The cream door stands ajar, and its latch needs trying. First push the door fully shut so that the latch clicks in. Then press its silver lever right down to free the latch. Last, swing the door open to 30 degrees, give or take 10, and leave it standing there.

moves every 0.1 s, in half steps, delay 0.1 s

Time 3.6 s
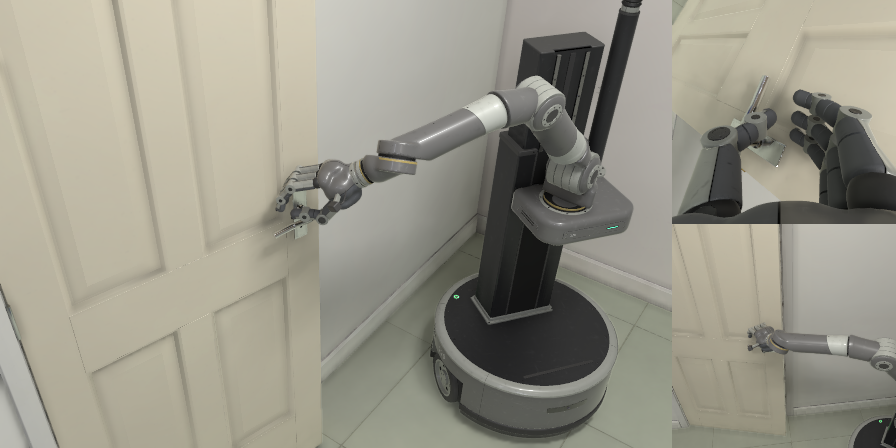C537 R476737580419556517445417511019t500478676i530520678m500520678r470519677e617693619

R460502554500502500500
R456500556r500503501e472506526
R456500554r500504501
R456498552r500502500
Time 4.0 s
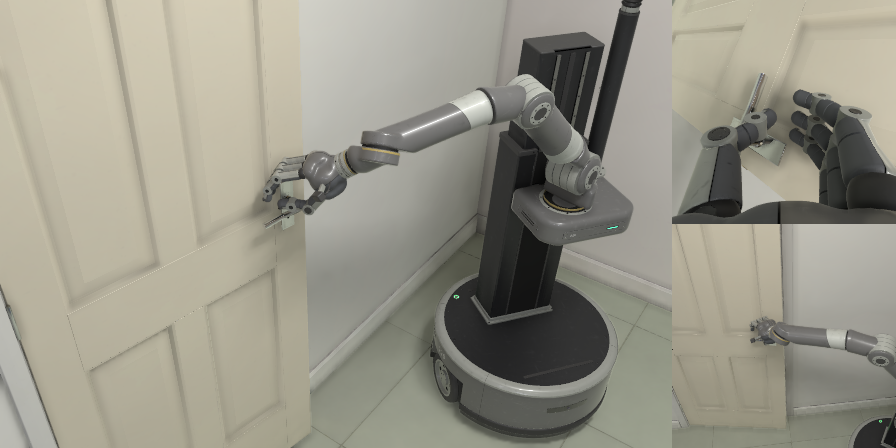C537 R468737591419556518445417512019t500478676i530520678m500520678r470520678e612694623

R454500548
R452500548r500499500
R452500548
R452500546
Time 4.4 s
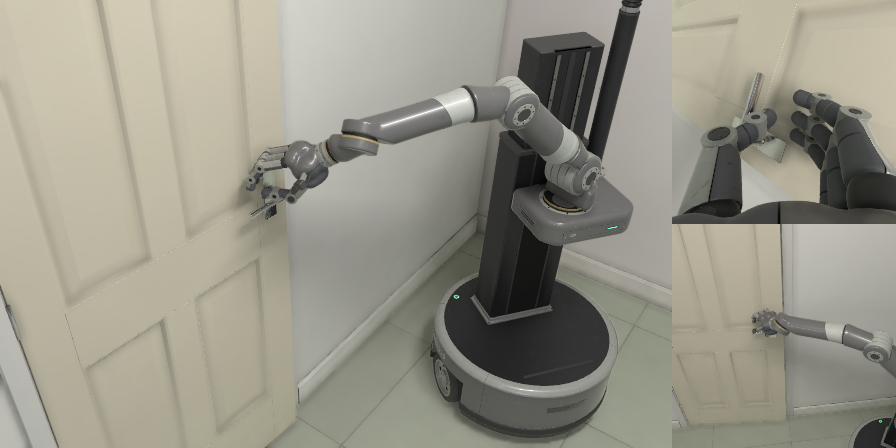C537 R457737602419556517445417512019t500478676i530520678m500520678r470520678e605697628

R454500542
R458500536
R462500534r500504502
R464504534r500507503
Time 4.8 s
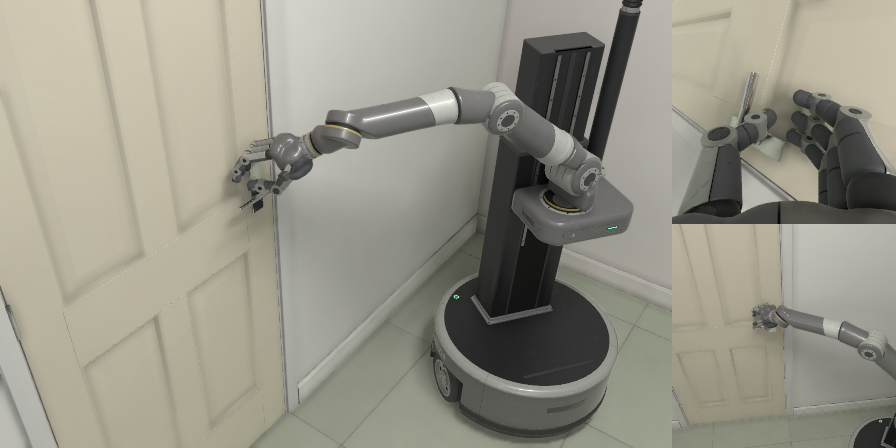C537 R449736608419556517445417512019t500478676i530520678m500520678r470515676e597702631

R470508532r500513506
R474514532r500519507
Rr500524509
R478516532r500528509
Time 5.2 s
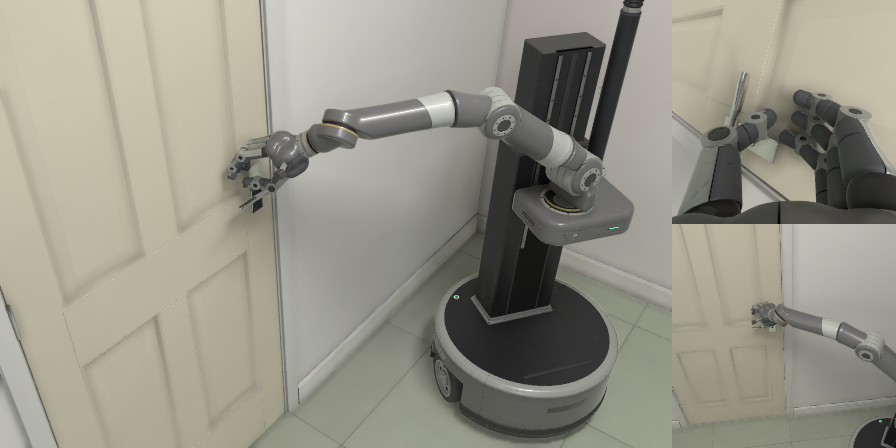C537 R447735609418554518447416512019t500478676i530520678m500520678r470504672e595705631

Rr500532510
R484516528r500535510
R494516518r500538511
R508518498498490494500r500540510
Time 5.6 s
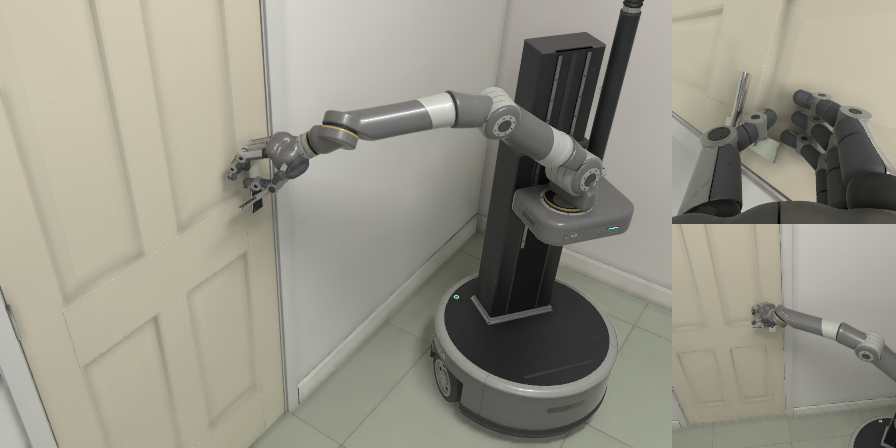C537 R447736609418554519447416512019t500478676i530520678m500520678r470508673e595705631

R526518476498482494500r500540510
R530528460498474496500r500537508
R526536458498468496500r500527504
R520546468498472496500r500511501
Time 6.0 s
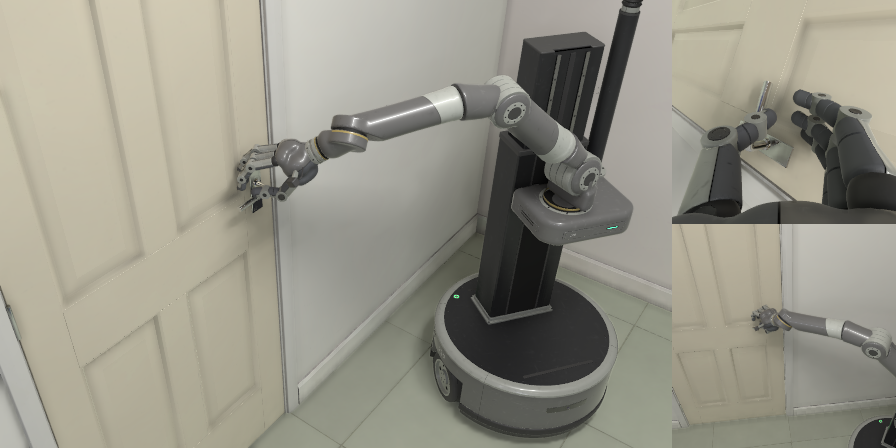C537 R452741604418556509444417505019t500478675i530520678m500520678r470544683e601698632

R512556478498482496500r500482497
R504556486t500497501r500474496e494502508
R502542496502498498500r500475495
R502536504506498494500t500499500
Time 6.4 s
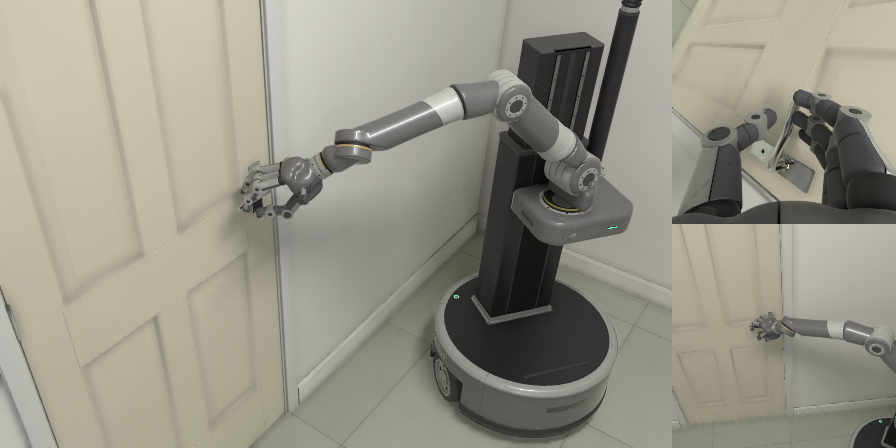C537 R454751599418557499443418499022t500478676i530520678m500522679r470530681e602696635

R502548506510500490500r500494498
R504552512512502490500m500495499r500494498
R510550514512502488500m500493498r500492498
R512550518510502488500m500492498r500490497
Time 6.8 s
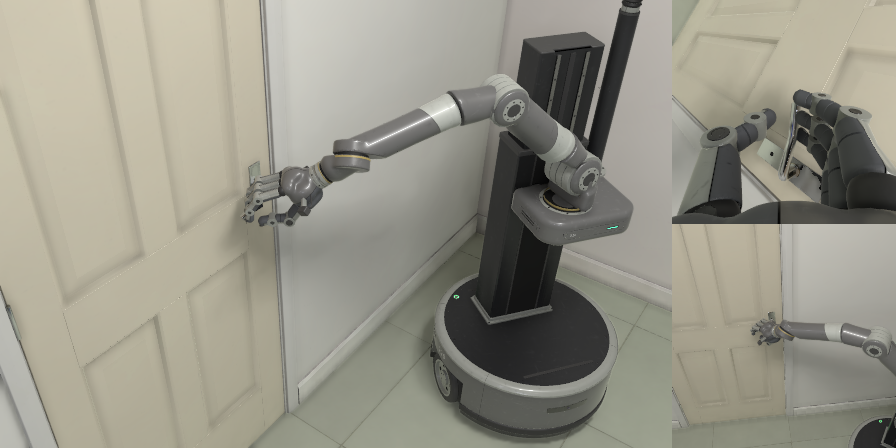C537 R455758600421561503439421492026t500477676i530520678m500526679r470528680e600698634

R516548524508502490500m500491497r500488497
R518544524506502492500m500490497r500486496
R516536522m500489497r500485496
R512526520m500488497r500483495
